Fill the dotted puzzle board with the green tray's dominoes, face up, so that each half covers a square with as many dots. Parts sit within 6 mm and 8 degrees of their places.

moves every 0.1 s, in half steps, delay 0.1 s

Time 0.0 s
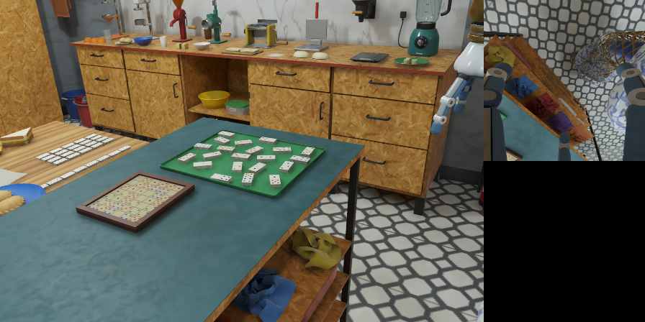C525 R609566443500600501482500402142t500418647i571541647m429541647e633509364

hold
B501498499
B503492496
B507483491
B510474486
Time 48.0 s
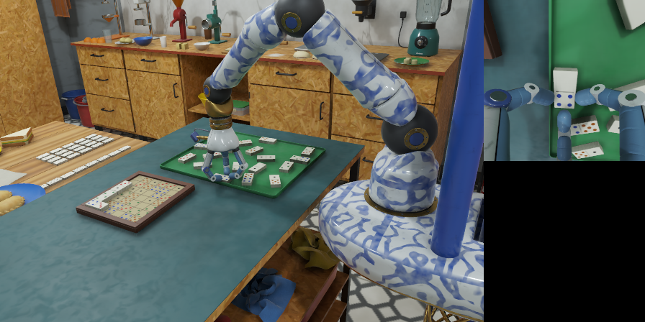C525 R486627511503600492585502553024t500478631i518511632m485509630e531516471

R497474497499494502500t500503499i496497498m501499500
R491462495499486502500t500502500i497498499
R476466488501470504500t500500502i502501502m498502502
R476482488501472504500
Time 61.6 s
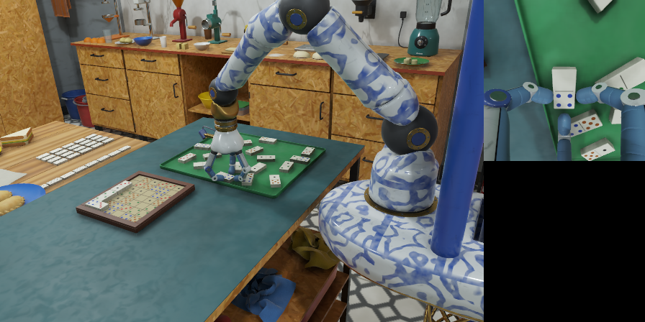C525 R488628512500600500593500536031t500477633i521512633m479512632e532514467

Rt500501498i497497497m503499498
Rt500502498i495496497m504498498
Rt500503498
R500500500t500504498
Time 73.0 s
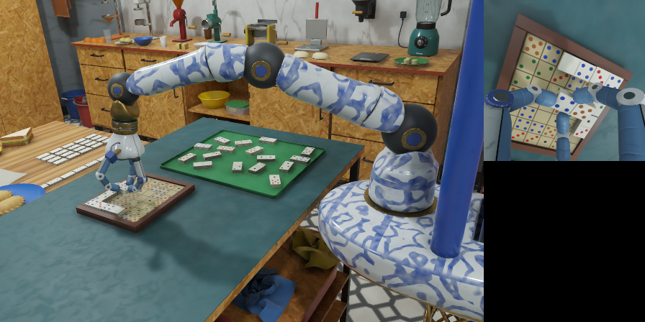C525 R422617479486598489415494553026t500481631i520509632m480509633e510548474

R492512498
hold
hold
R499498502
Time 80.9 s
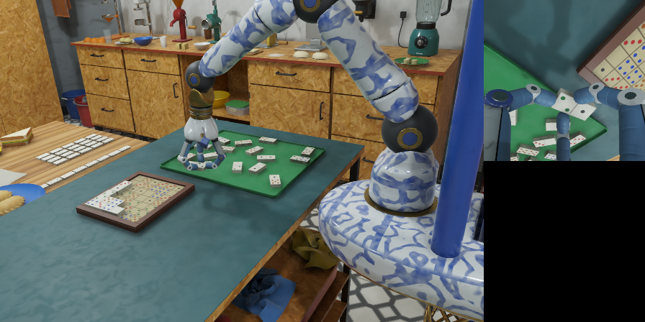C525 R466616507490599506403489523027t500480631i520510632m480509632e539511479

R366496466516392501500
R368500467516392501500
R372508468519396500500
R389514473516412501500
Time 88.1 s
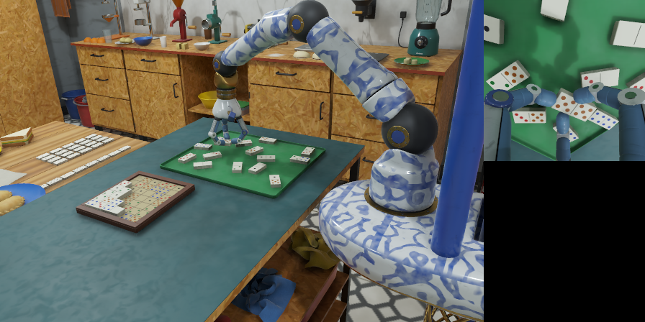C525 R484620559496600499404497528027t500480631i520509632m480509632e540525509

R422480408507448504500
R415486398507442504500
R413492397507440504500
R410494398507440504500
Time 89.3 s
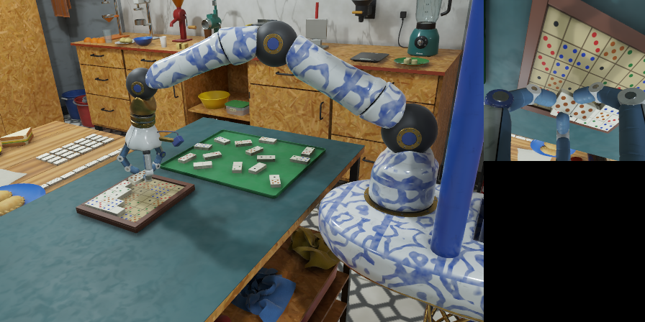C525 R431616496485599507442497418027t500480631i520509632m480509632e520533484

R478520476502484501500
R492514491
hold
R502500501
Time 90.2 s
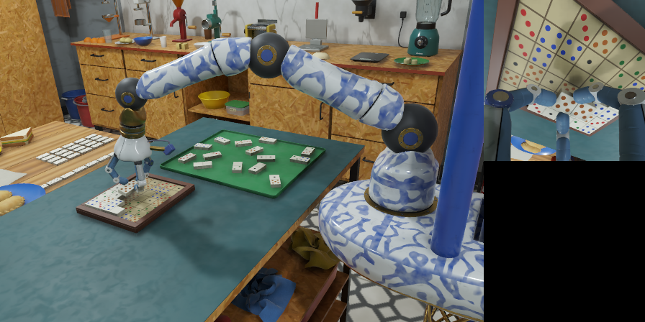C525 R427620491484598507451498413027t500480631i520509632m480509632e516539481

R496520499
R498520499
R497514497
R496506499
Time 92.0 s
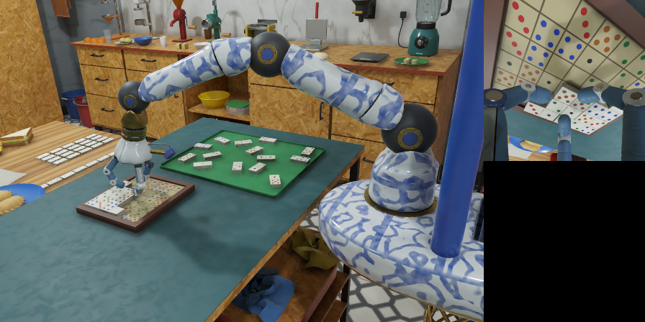C525 R426620491481598505451495413038t500473632i523513632m476514633e516538482

R564482535494522498500
R589488549493530496500
R607492559492536493500
R618496564492540493500
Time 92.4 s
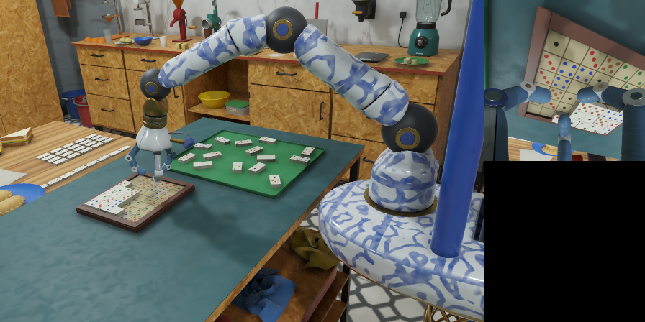C525 R441617500483599504436492423038t500473632i523513632m476514633e525526485

R619500567492542493500
R620502565492542491500
R620504565494540492500
R618504564494540492500
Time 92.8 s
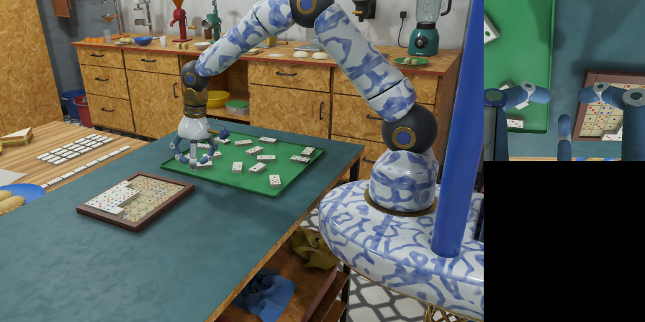C525 R467617514488599503416491446038t500473632i523513632m476514633e539514489

R617502566494542492500
R617502566494542492500
R620504565495542490500
R616508564497540491500
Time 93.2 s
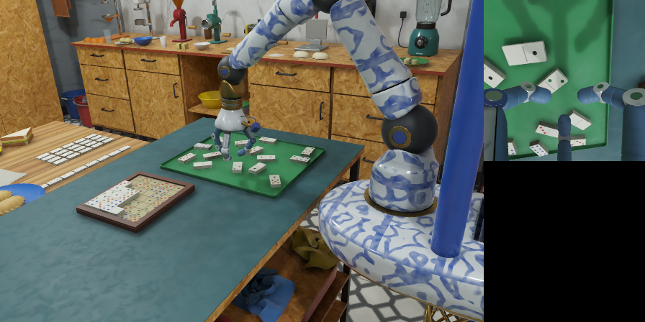C525 R495618530494600501402495479038t500473632i523513632m476514633e553507492

R610512562498538493500
R596514553498534493500
R577514541498526493500
R547514525499516496500
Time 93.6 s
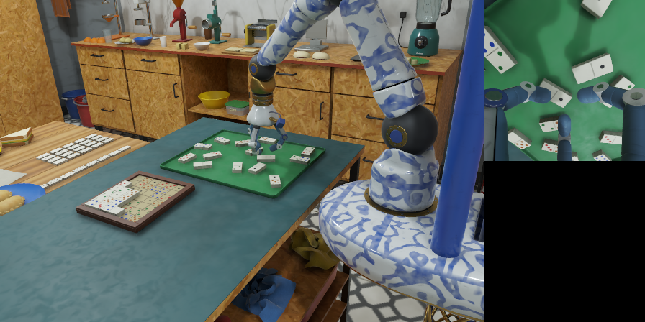C525 R514620540498600500400498501038t500473632i523513632m476514633e558505495

R523514514501508498500
R507510504
R502504501
hold
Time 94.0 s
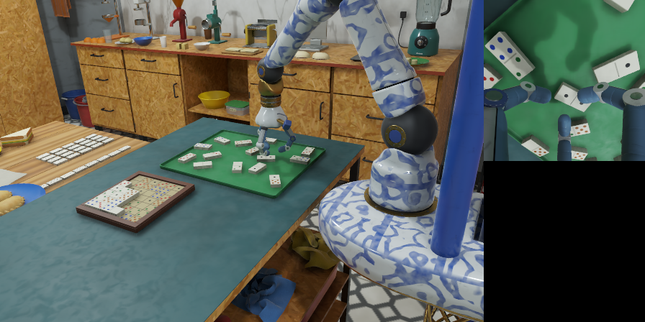C525 R519623543499600500400499507038t500473632i523513632m476514633e559506497

hold
R500508500
R500518500502500501500
R500522500
R500518500t500504500i498499500m503498499
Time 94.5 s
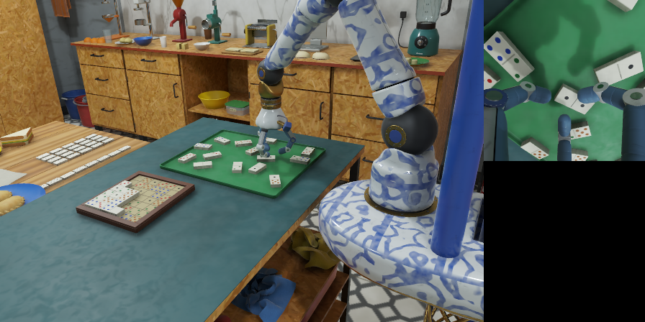C525 R519625543499600501400499507038t500473632i523513632m476514633e559507497

R500512500t500506500i496498500m505497499
R500508500m505497500
Rt500504500i496498500m504498500
Rt500498500i499500500m501499500
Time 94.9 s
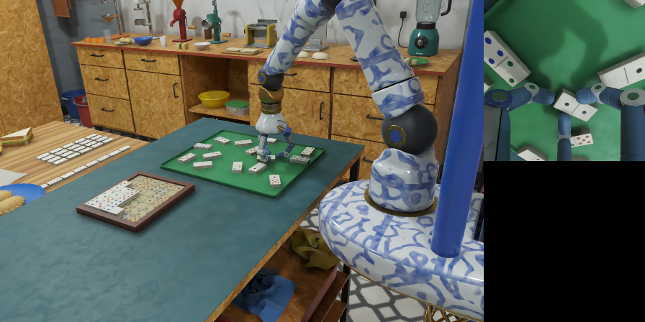C525 R519628543499600501400499507030t500478632i521512632m480512632e557508499

R500500500t500500499i497498498m503498497
Ri496498498m504498497
Rt500503499i495497498m505498497
Ri495498498
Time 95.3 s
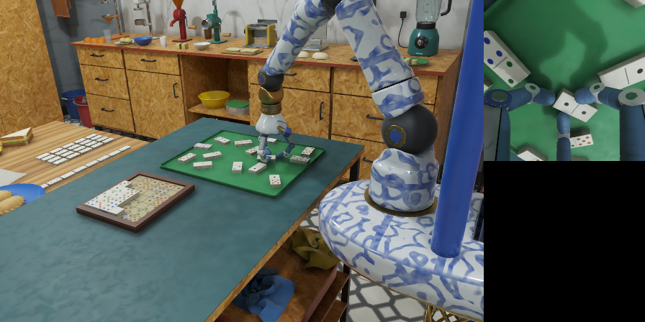C525 R519628543499600501400499507028t500479631i520510632m480510632e557508499

hold
hold
R500496500
R500488500
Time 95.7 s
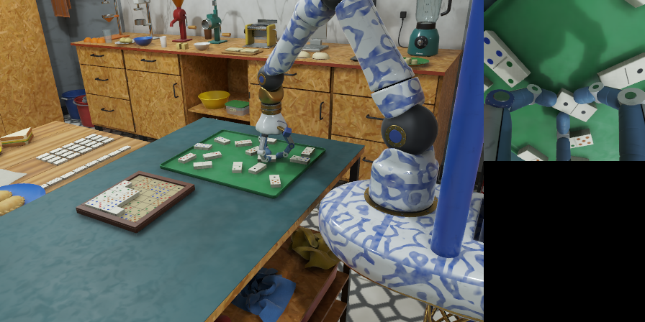C525 R519628543499600501400499507026t500481631i520510632m480509632e557508499

R494470498
R485458493498502499500
R462462480497506501500
R439474468495510503500
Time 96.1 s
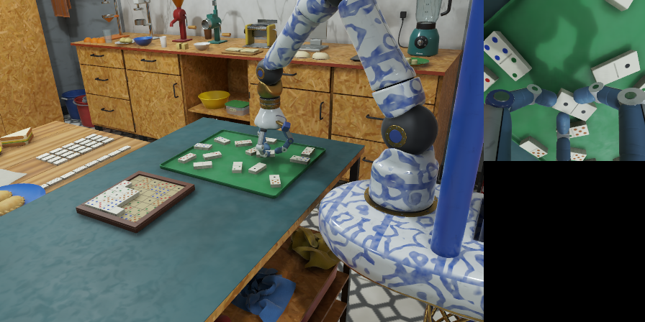C525 R518622542499600501400499507026t500481631i520509632m480509632e559506496

R415480458495512503500e466508483
R399482449493514502500
R390488442492516504500
R390492444492516504500
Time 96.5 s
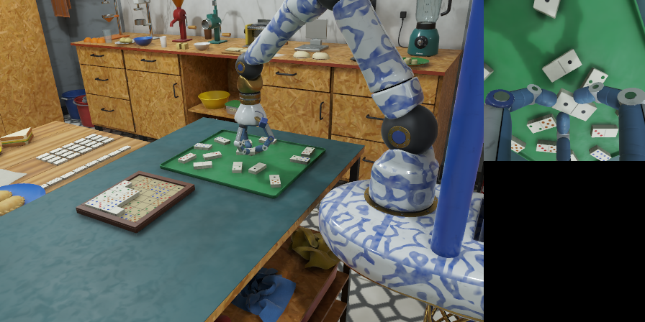C525 R501617533498600497401498516026t500481631i520509632m480509632e552507493

R390496444492516504500
R388496444492516506500
R388496444492516506500
R390494444492516504500
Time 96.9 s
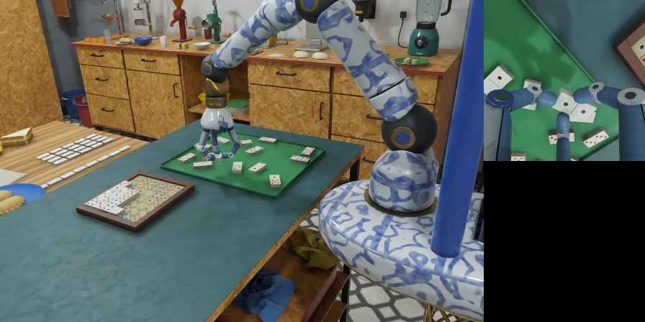C525 R474616519494599491404497529026t500481631i520509632m480509632e538515490

R390496444491516503500
R390496444491516503500
R389502446492516504500
R393506447492516504500
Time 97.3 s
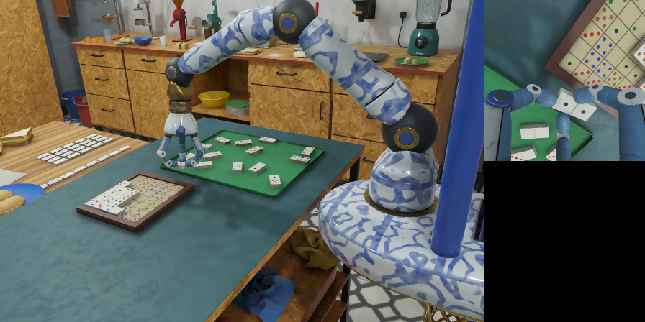C525 R453615508492599486408498539026t500481631i520509632m480509632e528524489

R409512455492514504500
R429514465494510505500
R456516480497506503500
R478516491
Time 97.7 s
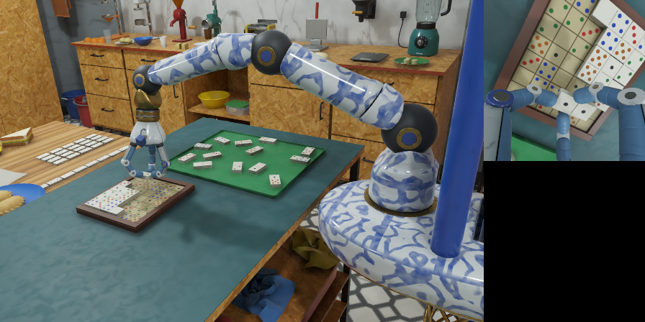C525 R433617498490598482412499548026t500481631i520509632m480509632e516540486

R492510500
R497504501499500502500
hold
hold
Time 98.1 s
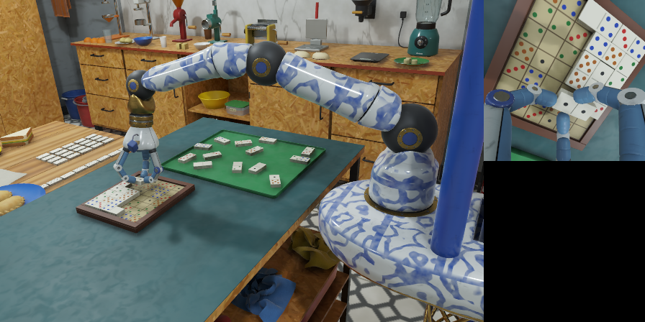C525 R430620496489598481413499549026t500481631i520509632m480509632e514544486

hold
R499508502503502505500
R499518502506504508500
R498520499
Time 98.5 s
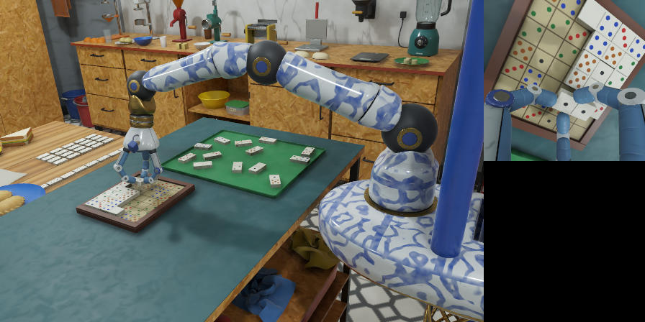C525 R430620497487598482413498550026t500481631i520509632m480509632e515543486

R498518499503500503500
R496514501
R496508499m505499498
Rt500498501i497500499m503500499
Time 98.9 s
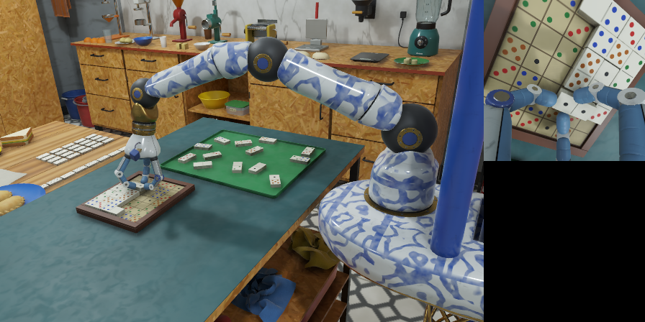C525 R429624497484598485414494550026t500481631i520509632m480509632e515542485

Rt500495501i500503500m499502500
Rt500493501i503504500m497504500
Rt500494501m496504501
hold
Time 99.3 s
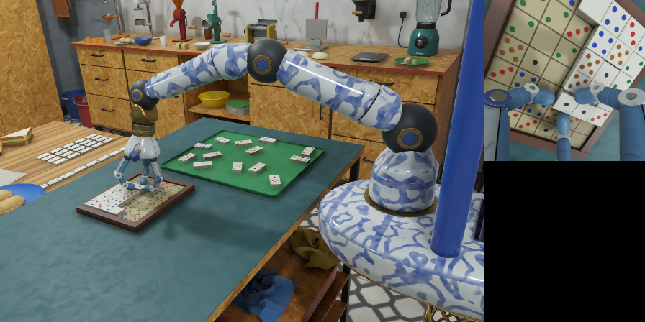C525 R429625496484598485414494550031t500476632i521512632m479511632e515542485

hold
hold
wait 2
R500492500
R501484503
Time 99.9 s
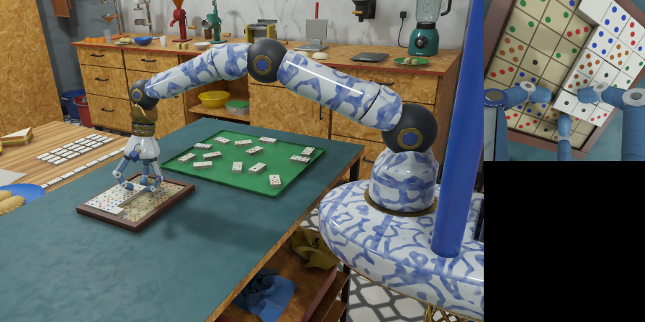C525 R429625496484598485414494550038t500473633i523513632m476514633e515542485

R505470506500498500500
R511462512500494500500
R528468532504486499500
R546480554509478499500
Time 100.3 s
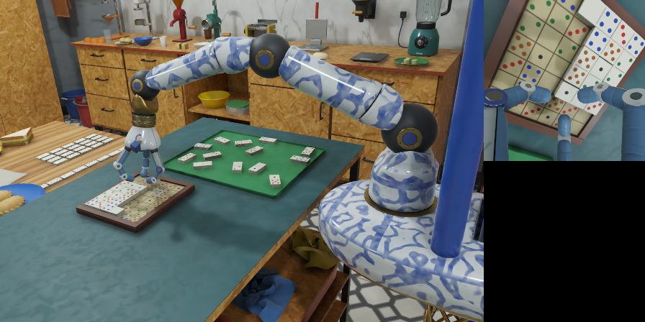C525 R431618498484598485412493547038t500473633i523513632m476514633e516540485

R563490574511468499500
R577496589511460497500
R583500595512458495500
R583502597512458495500
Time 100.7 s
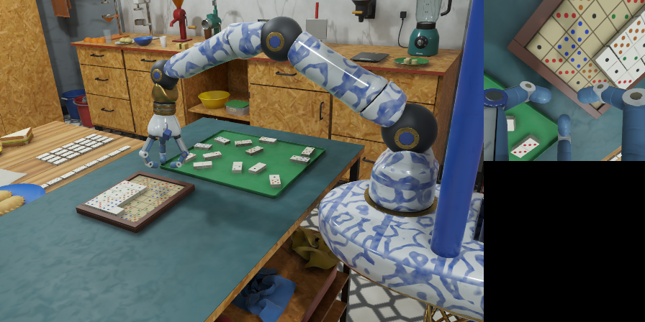C525 R445617515488599489403491524038t500473633i523513632m476514633e523532491

R583502597513456493500
R583504597511456493500
R581506595509458492500
R580508592509460492500
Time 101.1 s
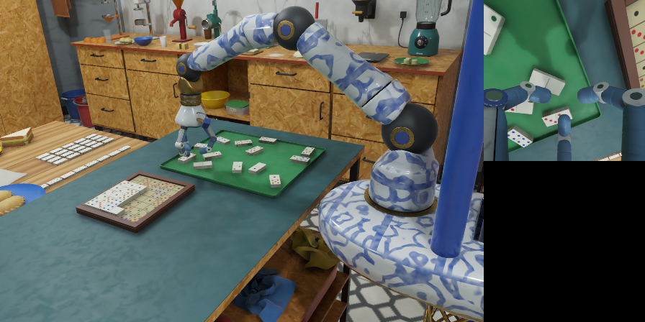C525 R463617537494600495401494491038t500473633i523513632m476514633e531528500

R569512580508464494500
R552516562506472495500
R532520537504482495500
R515520517503492497500
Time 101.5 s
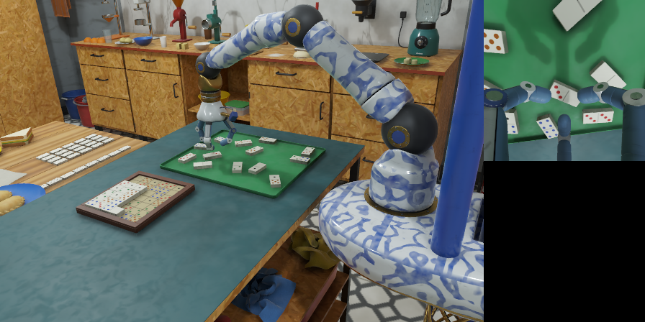C525 R476621553499600499405499468038t500473633i523513632m476514633e537528508

R506510506
R501502503
hold
hold
R498510499502498501500
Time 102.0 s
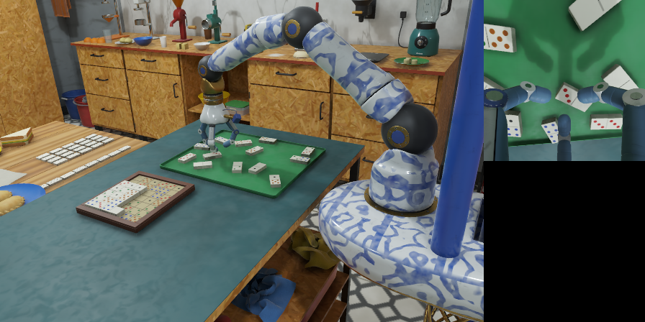C525 R477623554500600500406500466038t500473633i523513632m476514633e537529509

R499518497
R501520498
R500518500t500505500i498499500m503499500
R500514500t500507500i496498500m505497500
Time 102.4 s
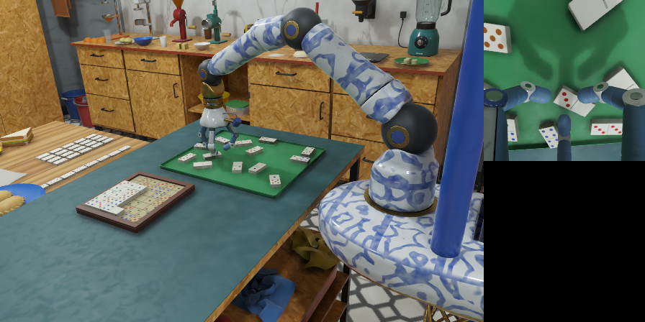C525 R477626554500600501406500465038t500473633i523513632m476514633e537530509

R500508500
Ri496498501m504497500
R500500500t500499500i499499500m502499499
Rt500500498i496498497m505498497
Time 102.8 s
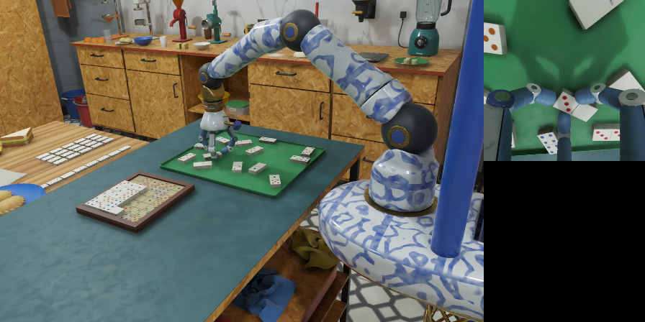C525 R477628554500600501406500465028t500480633i520512633m480511633e536530509

R500502500t500501498
Rt500503499i494498497m506498497
hold
Rt500501500
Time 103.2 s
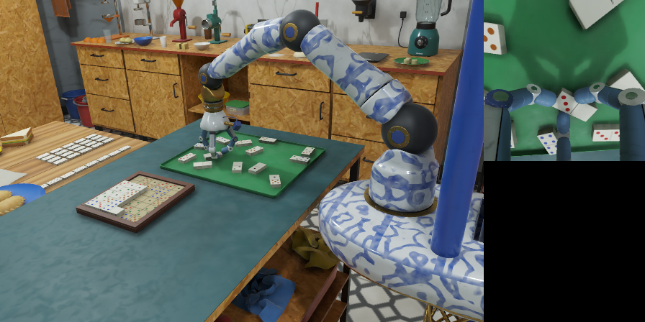C525 R477628554500600501406500465026t500481631i521510632m481510632e536531510

hold
R500498500
R500494500
R500486500
R495468494499502502500
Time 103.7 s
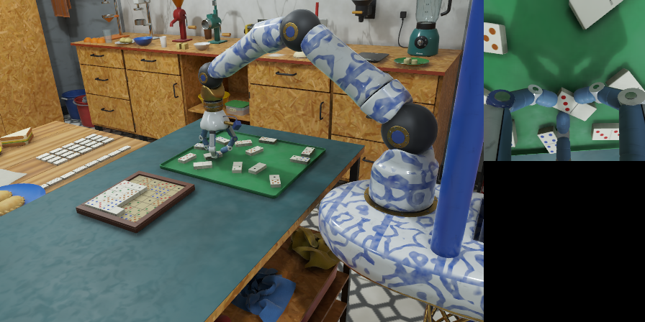C525 R477627554500600501406500465026t500482631i521510632m481509632e536530509

R487454488499508502500
R467456466497518503500
R442466446492528504500
R419480424488540505500
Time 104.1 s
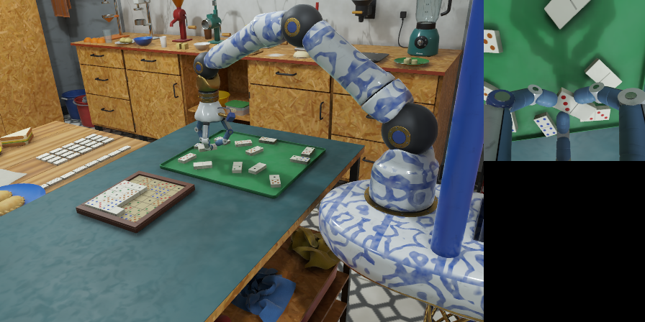C525 R470618547497600498403497477026t500481631i521510632m480509632e535528505

R406488412488548505500
R398490403486552504500
R397492401486552506500
R397494402484552505500
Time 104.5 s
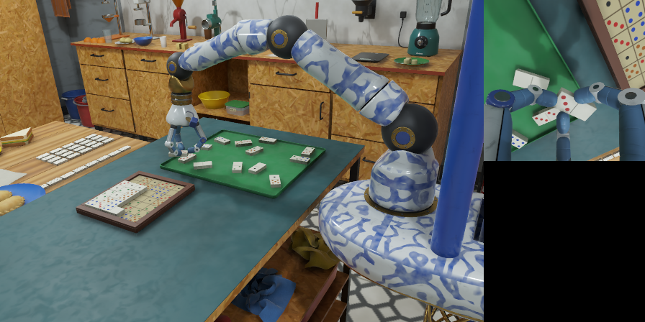C525 R451616529493599491401494510026t500481631i521510632m480509632e528532500

R402494406484550503500
R416504421485542502500
R434512437487532502500
R458520461493520502500
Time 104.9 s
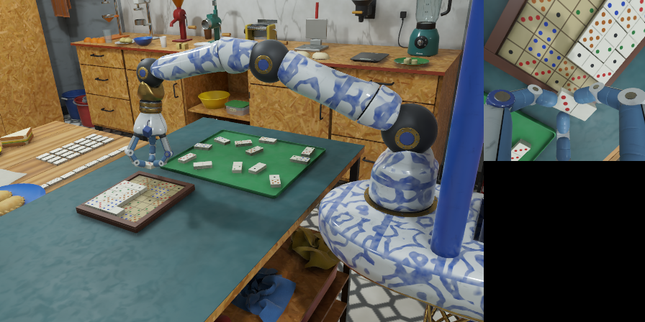C525 R432616510488598484410496542026t500481631i521510632m480509632e517544493

R479522481496512501500
R493514496
hold
R500500500
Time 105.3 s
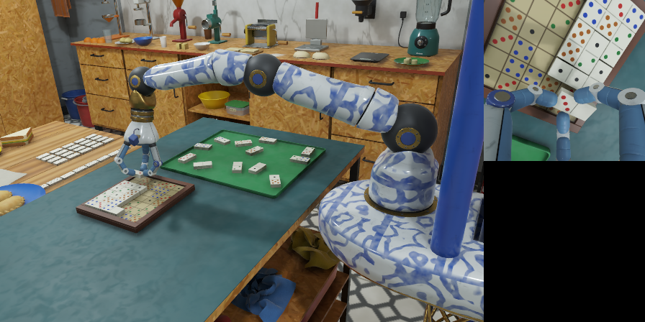C525 R428619506486597482413497550026t500481631i521510632m480509632e513551491

hold
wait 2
R497508501503500505500
R497518503506500508500
R497520501
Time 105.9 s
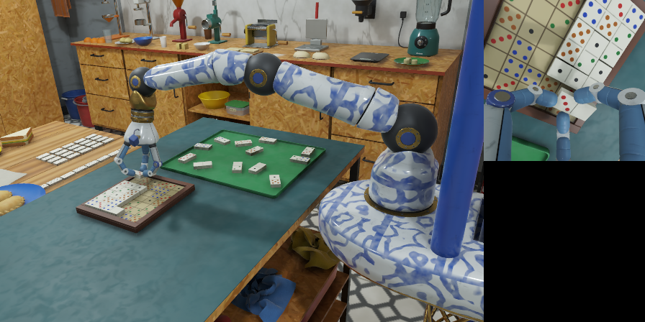C525 R427620506485597483413495549026t500481631i521510632m480509632e514550491

R498520499501500503500
R496516499
R499508497
Rt500498500i496500498m503500498
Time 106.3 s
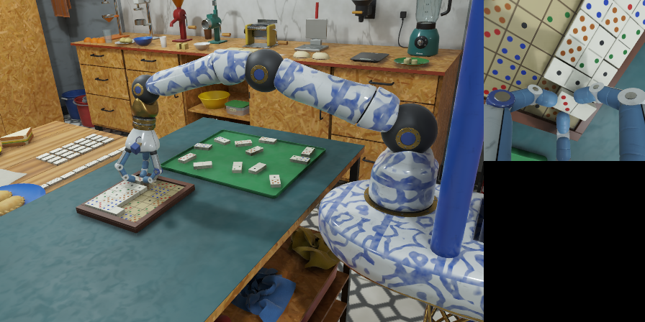C525 R427624506482597484413492549026t500481631i521510632m480509632e514549490

Rt500494501i500502499m499502499
Rt500492502i503503500m497504500
Ri503503500m496504500
hold
